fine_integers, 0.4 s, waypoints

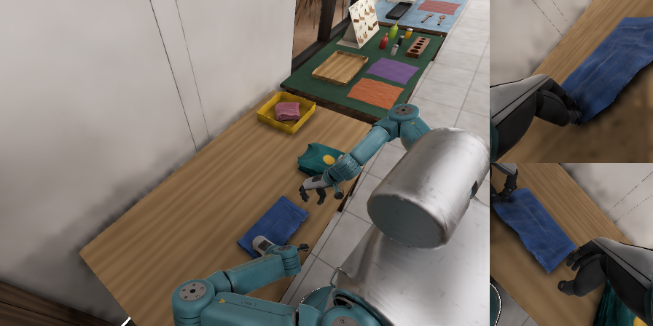R 380 -139 876, -16 3 -99, 94 30 -14, 35, tips 15 22 124, 21 72 125, 4 72 125. L 386 136 819, 5 1 -100, -100 3 -5, 0, tips 16 -36 125, 21 -50 125, 5 -49 124. Base. Camera 134 378 1719, 52 -42 -75, -69 -72 -7
37999,-13915,87560,-17759,-24125,1067,3486,1497,2179,12423,2081,7155,12541,384,7175,12498,38563,13617,81942,-21628,22173,-396,0,1627,-3576,12476,2078,-4975,12546,456,-4860,12376,0,0,0

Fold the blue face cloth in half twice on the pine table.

38039,-13892,87541,-17756,-24122,1075,3492,1487,2193,12423,2084,7148,12543,382,7199,12489,38505,13705,81640,-21847,22395,-111,0,1643,-4911,12056,1984,-3980,12146,466,-4682,12311,1,-20,4
